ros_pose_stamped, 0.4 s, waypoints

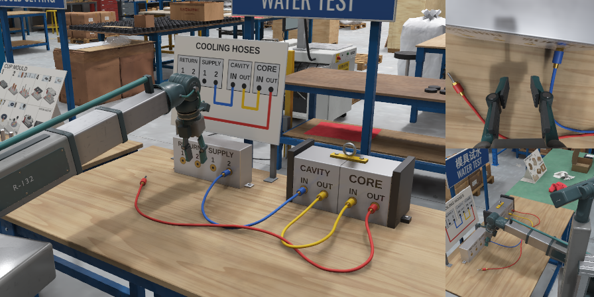R 269 744 106, 3 24 -97, 99 -11 0, 36. Base. Camera 812 -577 610, -31 90 -32, 95 32 -1
pose: {position: {x: 0.2695, y: 0.7443, z: 0.1055}, orientation: {x: -0.738, y: -0.664, z: -0.094, w: 0.081}}
gripper: {position: 0.0357}
base: {forward: 0.0000, left: 0.0000, turn_left: 0.000}

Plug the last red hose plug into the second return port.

pose: {position: {x: 0.1022, y: 0.7107, z: 0.0829}, orientation: {x: -0.605, y: -0.786, z: -0.081, w: 0.102}}
gripper: {position: 0.0387}
base: {forward: 0.0001, left: 0.0000, turn_left: 0.000}
